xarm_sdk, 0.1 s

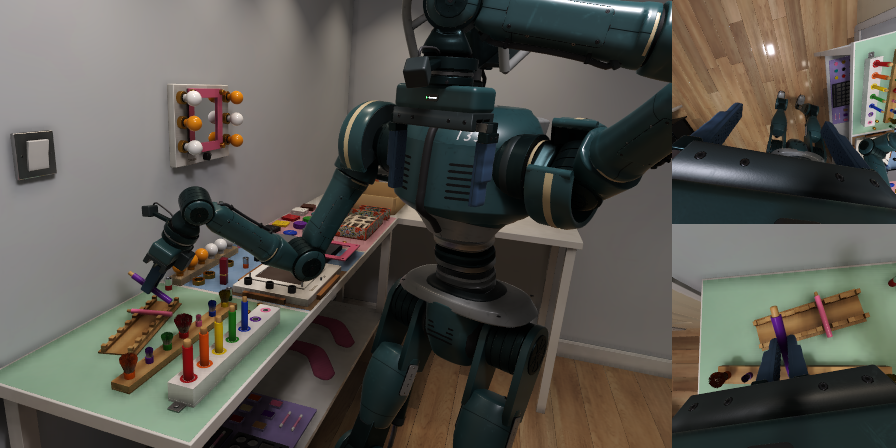R 482 -426 129, 30 -41 -86, -80 -60 0, 11. L 379 173 438, 0 0 -100, 0 -100 0, 110. Base. Camera 894 518 556, -68 -68 -27, -71 70 5
right.set_servo_cartesian([481.8, -426.5, 128.9, 179.7, -30.5, -53.0])
right.set_gripper_position(88)
left.set_servo_cartesian([379.2, 172.8, 438.0, 180.0, 0.0, 0.1])
left.set_gripper_position(850)
base.move(0.0, 0.0, 0.0)

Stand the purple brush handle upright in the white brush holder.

right.set_servo_cartesian([454.1, -412.1, 134.9, 179.0, -38.9, -56.5])
right.set_gripper_position(3)
base.move(-0.1, 0.1, 0.0)
